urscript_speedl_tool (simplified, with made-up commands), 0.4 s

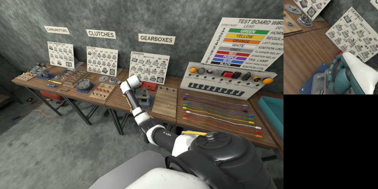R -60 578 588, 0 100 0, 4 0 100, 5, tips 16 33 107, 20 60 109, 7 45 62, -10 42 56, -22 41 51. Base. Head -29 46. Camera 688, 0 72 69, 100 0 0

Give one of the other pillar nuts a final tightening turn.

speedl(in_tool([0.000, 0.000, -0.035, 0.00, 0.00, -0.01]), a=5)
rq_move(204)
set_thumb([-0.003, -0.038, 0.010])
set_index([-0.006, 0.042, 0.005])
set_middle([0.000, -0.003, 0.012])
set_ring([0.001, -0.005, 0.008])
set_little([-0.001, -0.002, 0.003])
set_base([0.000, 0.000, 0.000])
set_head([0.00, 0.00])
